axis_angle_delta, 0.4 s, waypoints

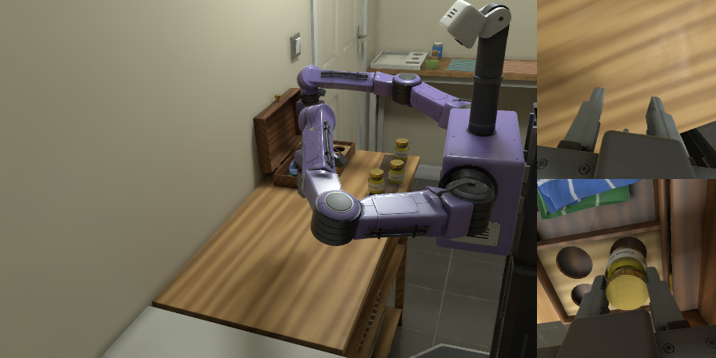R 615 -458 913, 0 0 -100, 100 -4 0, 43. L 464 72 971, 13 -10 -99, -61 -80 0, 49. Base. Camera 103 1284 1642, 33 -83 -45, -94 -34 -7

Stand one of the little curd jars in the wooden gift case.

right position: 0.2 -0.1 -0.9; rotation: 0.02 -0.11 -0.99 0.5; gripper: 3.4
left position: 0.0 0.0 0.0
base: 0.0 0.0 0.0
